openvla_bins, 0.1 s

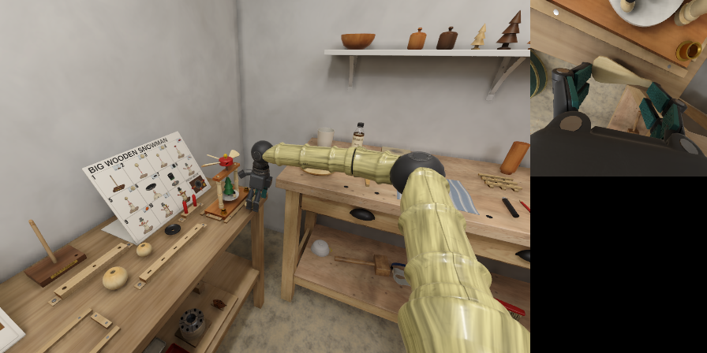R -36 103 986, -12 83 54, 32 -48 81, 88. Base. Head -31 28. Camera 1412, 0 -88 -48

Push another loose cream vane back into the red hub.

129 127 127 128 128 128 178 128 128 128 128 128
